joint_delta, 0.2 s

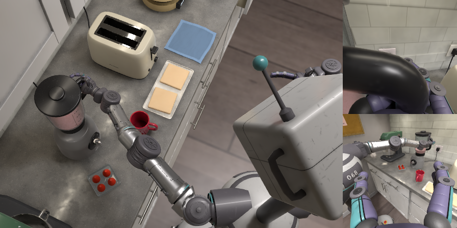R joints 138 34 25 74 42 -90 -17, 355 -118 411, -22 97 -7, 97 22 5, 83, tips 0 -50 96, 8 49 97, -8 49 97. L joints 98 40 39 27 19 29 25, 529 549 298, 68 74 0, 73 -68 -5, 0, tips 0 -4 90, 8 23 32, -8 23 32. Torso joints 457. Camera -180 317 1519, 40 -7 -92, -11 -99 3

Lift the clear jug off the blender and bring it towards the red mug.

R501501500501500500499500 L515504488516513503453500t500500500i500469481m500468481
